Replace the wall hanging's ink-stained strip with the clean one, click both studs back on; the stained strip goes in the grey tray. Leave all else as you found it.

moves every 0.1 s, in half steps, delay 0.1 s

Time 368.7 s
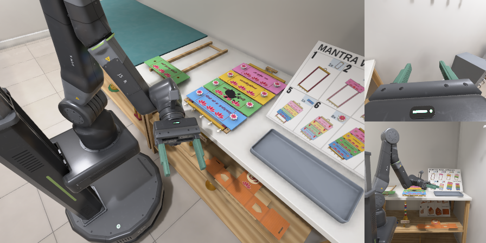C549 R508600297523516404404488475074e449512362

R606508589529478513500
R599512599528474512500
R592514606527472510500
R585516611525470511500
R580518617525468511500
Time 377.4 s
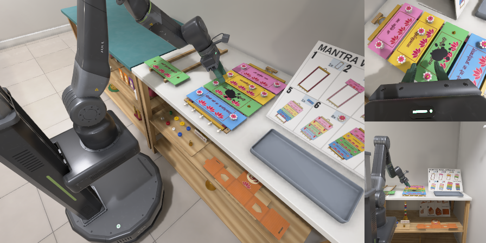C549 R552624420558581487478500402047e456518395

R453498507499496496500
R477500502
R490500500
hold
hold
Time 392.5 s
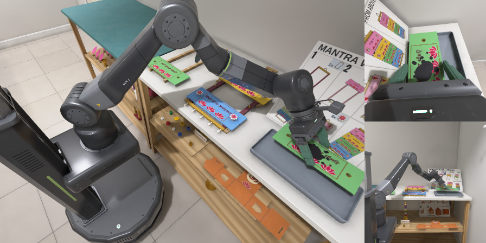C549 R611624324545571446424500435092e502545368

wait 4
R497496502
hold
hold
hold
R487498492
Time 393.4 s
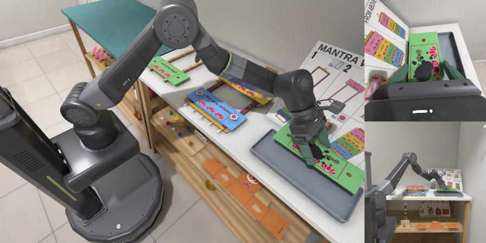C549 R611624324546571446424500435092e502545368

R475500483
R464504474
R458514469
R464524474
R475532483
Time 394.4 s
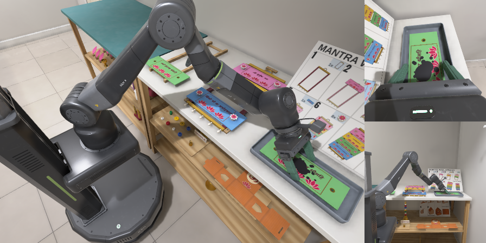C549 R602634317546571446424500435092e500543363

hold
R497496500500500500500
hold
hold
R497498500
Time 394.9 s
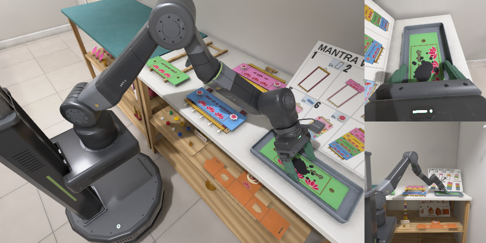C549 R602635317546571446424500435098e500543363

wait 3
R497488500
R498474501
R495456504
R488444511500500500512
R471448531
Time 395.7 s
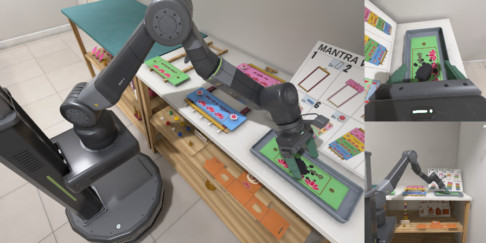C549 R601630317546571446424500435098e498541363

R451460555
R430474580
R414486597
R407492604
R406494605
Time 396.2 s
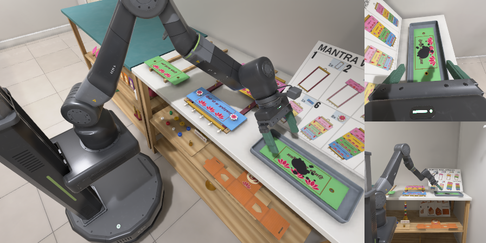C549 R587621334546571446424500435110e485529371

R406494605
R406494605
R406494605
R406494605501500502500
R404496606
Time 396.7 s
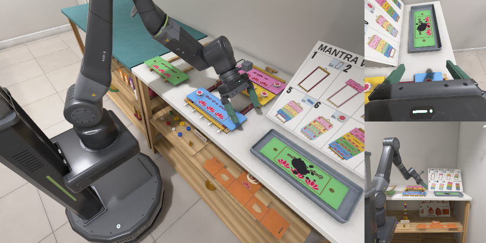C549 R561619365547570446424500435110e467520382

R404500606502502503500
R406502605
R407502607501500504500
R407502607
R407504607501498504500
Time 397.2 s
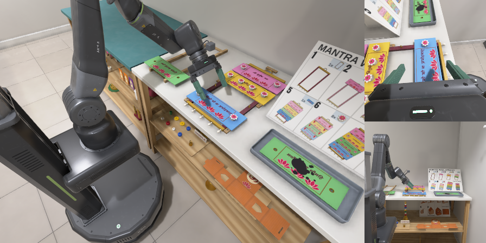C549 R538619390545571446424500435110e453515391

R406504605500498503500
R407502607500498503500
R407502607498498501500
R409502606498498501500
R409504606500498500500
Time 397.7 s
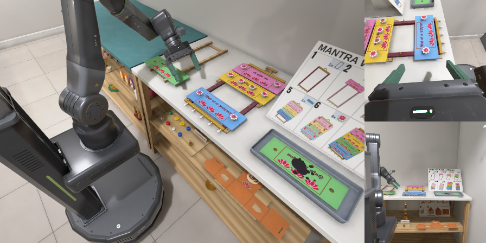C549 R514620418546571447425498434110e442515402

R409504606
R411502602502500499500
R418502594502502499500
R438502572
R461502545503502500500
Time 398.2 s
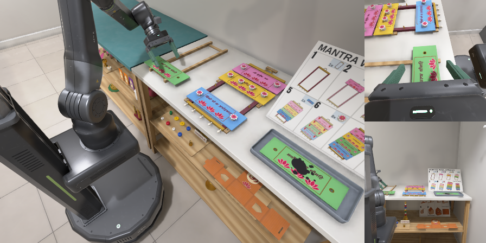C549 R489620447548570447426500433110e433519414

R481502521
R491500509
hold
hold
hold
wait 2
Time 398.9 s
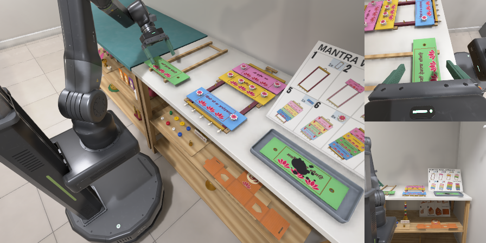C549 R485621452547571447425500434110e431520418

R502500496
hold
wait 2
R504508495
R507518490
R511530487500502500500
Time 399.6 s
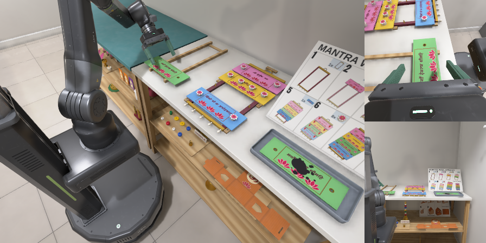C549 R486621451547571447425500434110e431520418

R512538486
R509540489
R505532494
R500520497
R500510497
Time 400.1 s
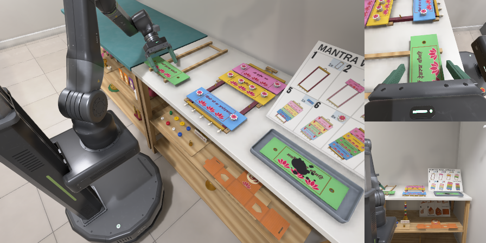C549 R488630449547571447425500434110e433523423

hold
R499500498
R499500498500500500460
R499498498500500500460
R500498497500500500460
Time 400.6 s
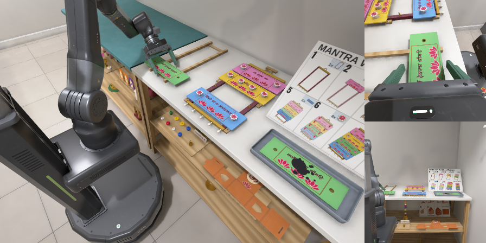C549 R488632449547571447425500434110e434524424

hold
R500500497500500500460
R499500498500500500490
R499500498500500500490
R499500498500500500490
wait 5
R500490497
R500480497
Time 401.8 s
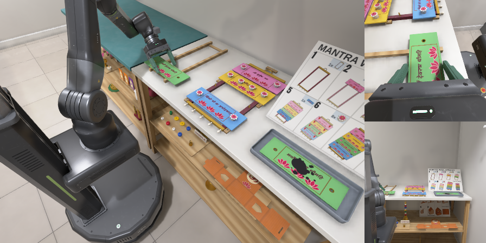C549 R488632449547571447425500434092e434524424

R505468494
R516462488
R542466472
R566476457
R587488442
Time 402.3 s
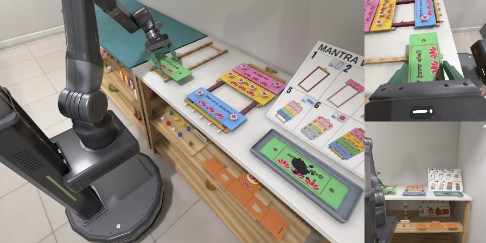C549 R491625447546571447425500434092e435521418

R598496434
R603498431
R606498431
R606498431
R604498432
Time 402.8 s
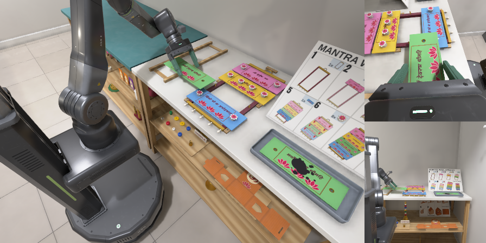C549 R515623431546571446424499435092e446520411

R604498432500500497500
R604498432
R603500431499500498500
R600500433
R585508443
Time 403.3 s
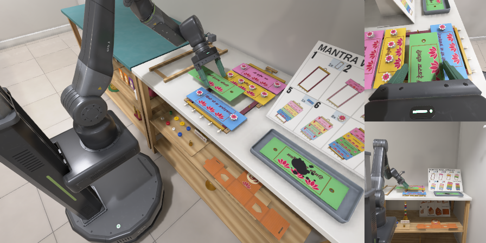C549 R543623413546571446424500435092e461523405

R566516457
R537518476
R516514491
R503508498
R500506500
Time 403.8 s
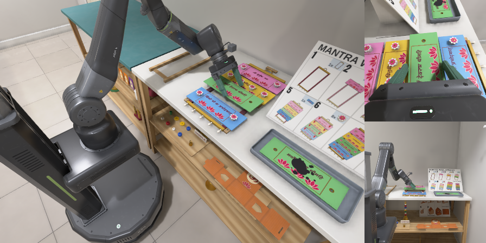C549 R560627402546570446424500435092e471527403

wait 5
R497498500
hold
hold
R497498500
hold
hold
R499500498
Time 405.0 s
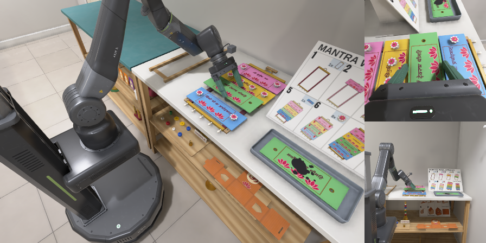C549 R560628402546570446424500435092e471527403

R500502497
R500506497
R499510498
R497514500
R497514500
R499512498
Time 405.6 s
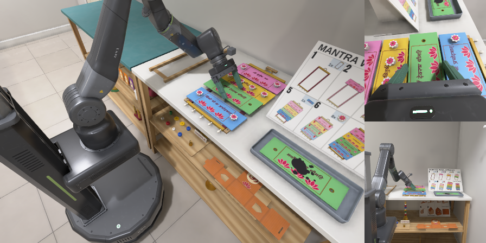C549 R560630402546570446424500435092e473528404

R499510498
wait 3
R498500501500500500510
R498500501500500500508
hold
hold
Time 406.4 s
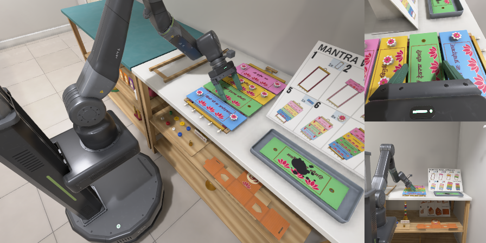C549 R561632401546570446424500435092e474529404

hold
hold
R499494498
R499484498
R503472500501496502500
R510462507501490502500
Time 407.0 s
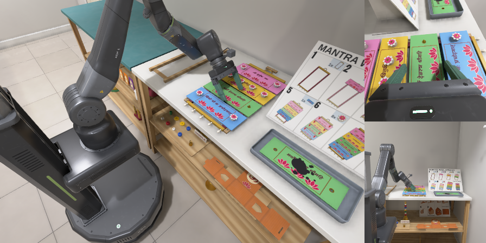C549 R561631402546570446424500435100e473528404

R528462519501478502460
R551470532503460500460
R567482541502448499460
R573492546502442499500
R564498540499448498500
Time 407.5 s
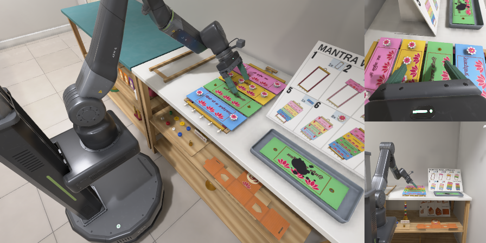C549 R571623408558572461444500417100e471526400

R546498529500464497460
R525498517500478497500
R509498509
R502498503500496500500
hold
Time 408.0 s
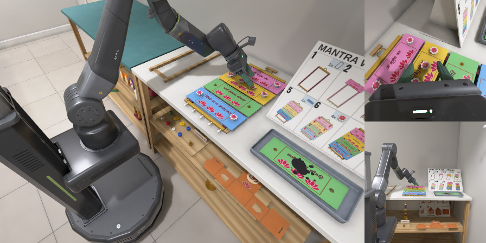C549 R582623415567571479471500404060e475528399

hold
hold
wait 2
R503508498
R508520497
R514530495
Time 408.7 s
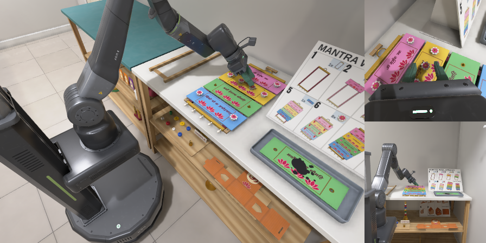C549 R583624415567571480471500404046e475528399

R514534495
R508526497
R502514499
hold
R497500500
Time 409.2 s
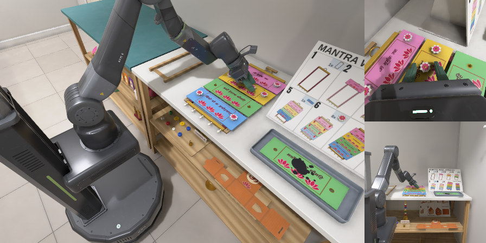C549 R585631414567571480471500404046e481532400

hold
R497498500502500499460
R500498500502500499460
R499498498500500500460
R497498500500500500462
R497498500
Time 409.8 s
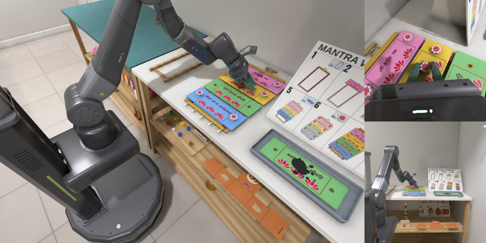C549 R585631414568571480471501404030e481532400

hold
R500494500
R498488501
R495478494
R492470481499502498500
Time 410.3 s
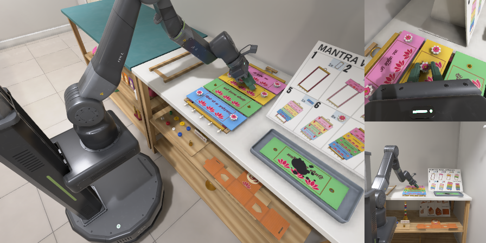C549 R585630414568571480471501404029e480531400

R486472461500506500500
R477482435500510500500
R471490415500514500500
R468496407500516500500
R469502413498514501500
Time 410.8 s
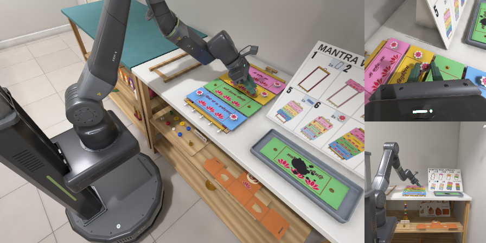C549 R581625401566571476465501406029e475526393

R473508428498512501500
R480512452500508500500
R491508477
R497504492500502500500
R498504497
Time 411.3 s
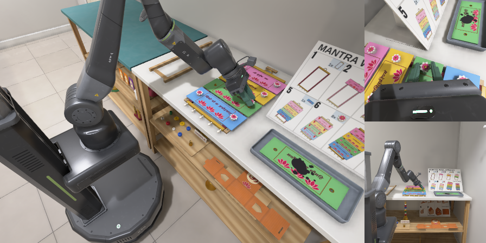C549 R575627385564571470457500410029e474524387

hold
hold
hold
R498504501
R498510501
R498512501
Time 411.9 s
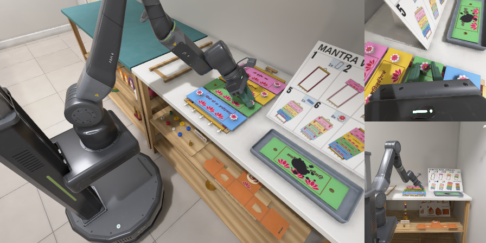C549 R576629385563571469456500410029e475524387

R497510500
R497510500
R497512500
R497514500
R497518500
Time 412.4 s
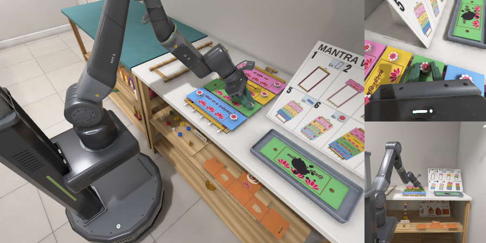C549 R576631385564570469456500410029e476525387

R497520500
hold
R497512500
R497506500
R497500500
